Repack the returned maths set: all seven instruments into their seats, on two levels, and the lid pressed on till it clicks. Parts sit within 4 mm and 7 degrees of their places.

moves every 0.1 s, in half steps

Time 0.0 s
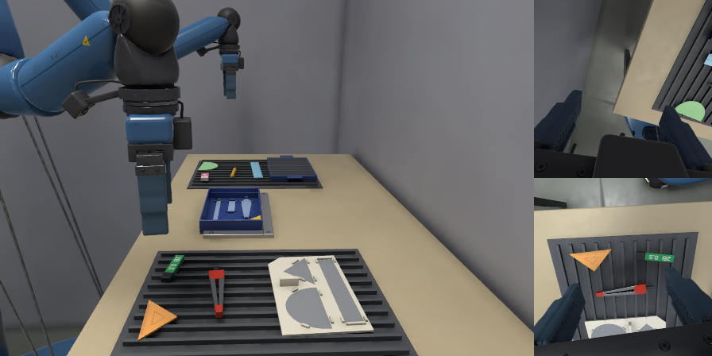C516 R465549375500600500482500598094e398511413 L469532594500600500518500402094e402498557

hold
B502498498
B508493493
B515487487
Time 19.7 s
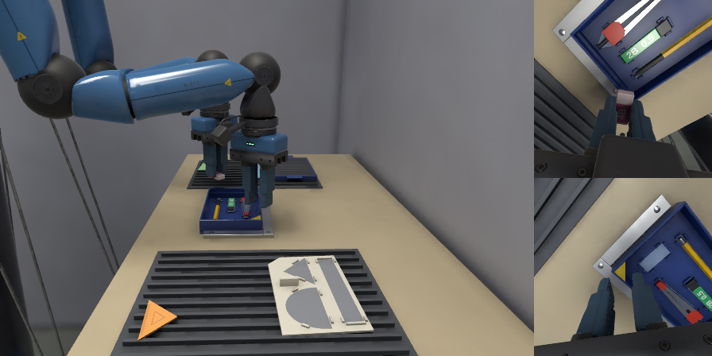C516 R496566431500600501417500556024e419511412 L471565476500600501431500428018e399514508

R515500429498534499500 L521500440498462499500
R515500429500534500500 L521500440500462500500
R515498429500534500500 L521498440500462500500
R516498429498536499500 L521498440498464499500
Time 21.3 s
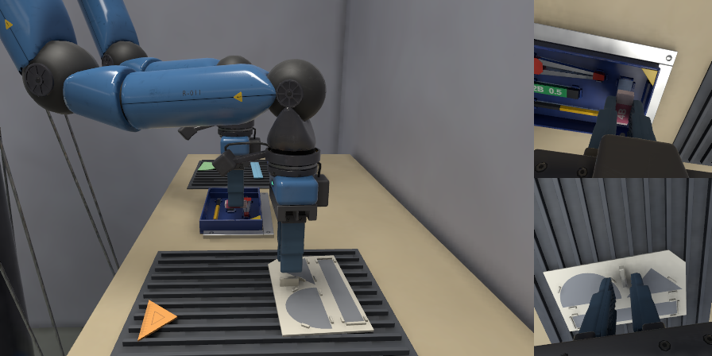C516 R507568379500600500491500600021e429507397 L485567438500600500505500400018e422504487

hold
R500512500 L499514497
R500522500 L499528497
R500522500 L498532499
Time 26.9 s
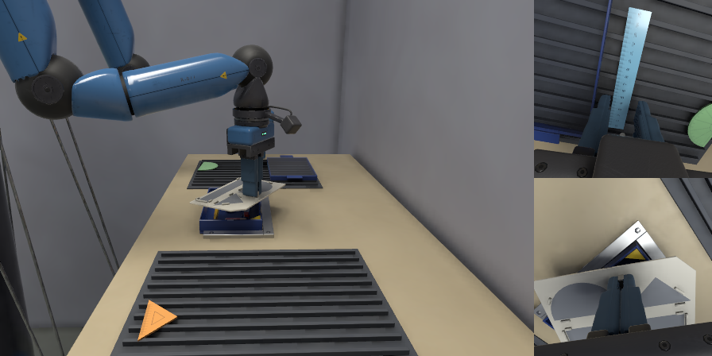C516 R492563440500600500458500409005e417511413 L492569537499600500400499490031e414511519

R492498529500462500500
R492500529500464500500
R492500529500464500500
R492500529500464500500
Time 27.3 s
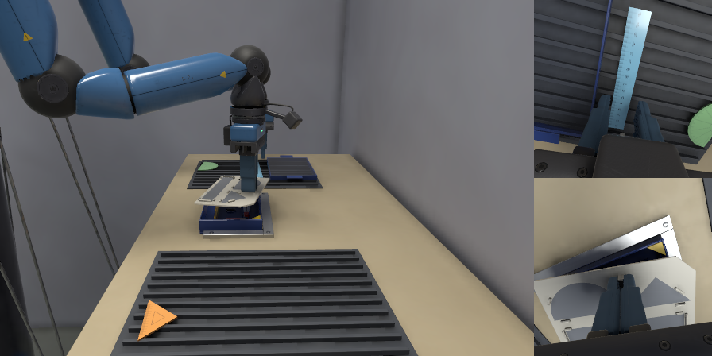C516 R491563447501600500486500401005e417511415 L492569537499600500400499490031e414511519

R492502529502466501500
R495508521502472501500
R497514514500482500500
R498510506500492500500
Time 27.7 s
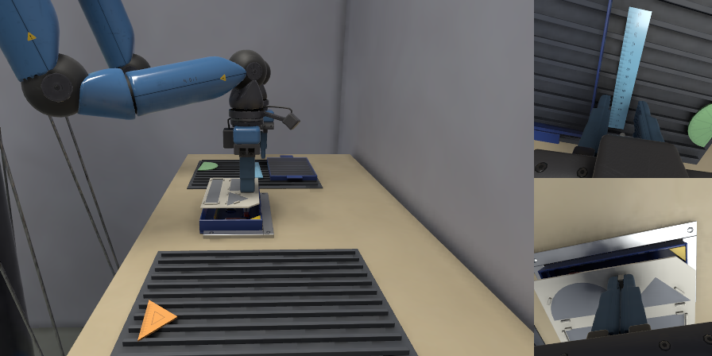C516 R490565451500600500504500400005e417511417 L492569538499600500400499490031e414511519

hold
hold
hold
R499508502 L500508500
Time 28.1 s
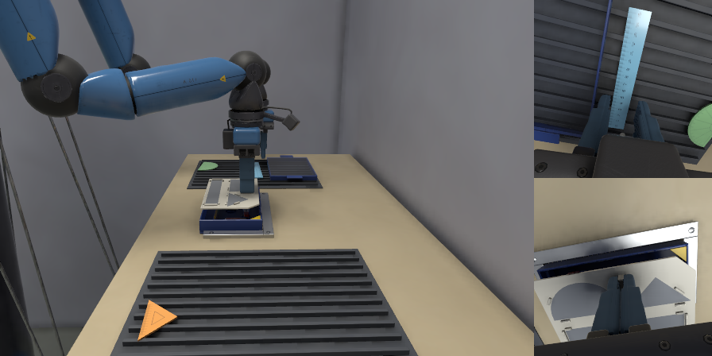C516 R490565451500600500504500400005e417511417 L492569537499600500400499490031e414511519

R499518502 L499518502
R502520501 L499520502
R500518500 L500520500
R500516500 L500518500
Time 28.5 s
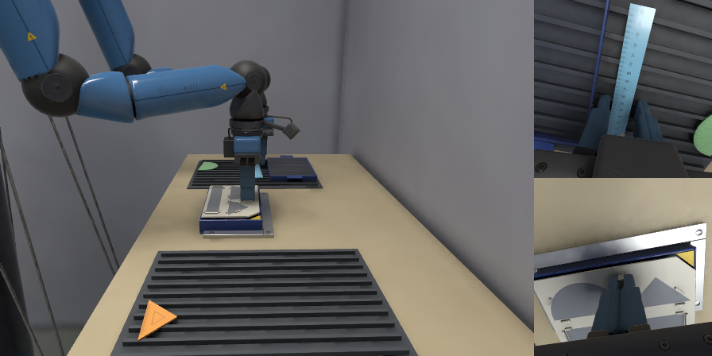C516 R490570451500600500504500400005e417511417 L492574538499600500400499490031e415511519

R500514500 L500514500
R500512500 L500512500
R500510500 L500510500
R498506499
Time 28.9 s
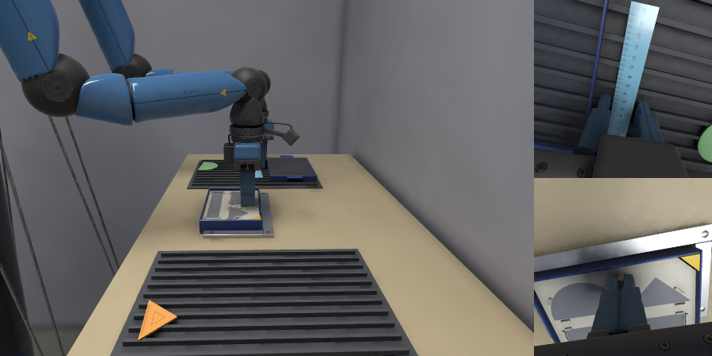C516 R490573451500600500504500400005e417511417 L492576538499600500400499490031e415511519

R498502499
R500500500
R500500500500500500510 L500500500500500500469
R500500500498500499509
hold
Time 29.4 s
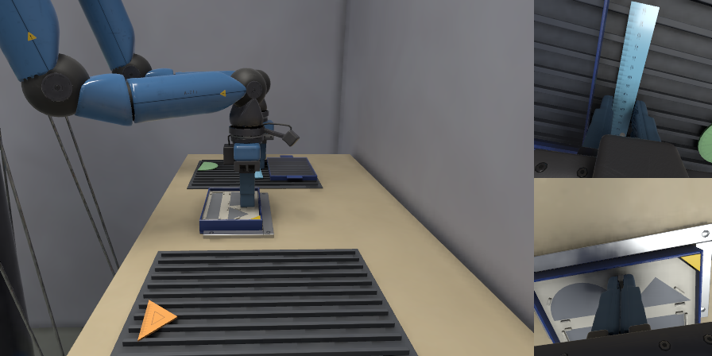C516 R490573451500600500504500400007e417511417 L492576538499600500400499490023e415511519

hold
hold
hold
R500496500 L500496500
R498476495500502500500 L500478500
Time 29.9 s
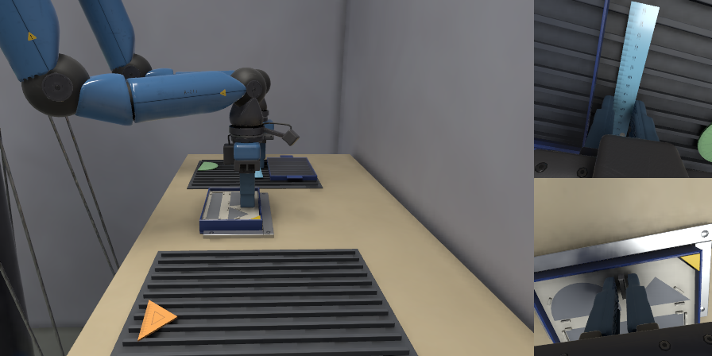C516 R490572451501600500504499400014e417511417 L492575538499600500400499490023e415511519

R495460483500508500504 L498458495
R489466458500520500500 L491446471499500502500
R483480435500530500507 L485446442499502504500
R480490425500536500500 L481466417500502506500
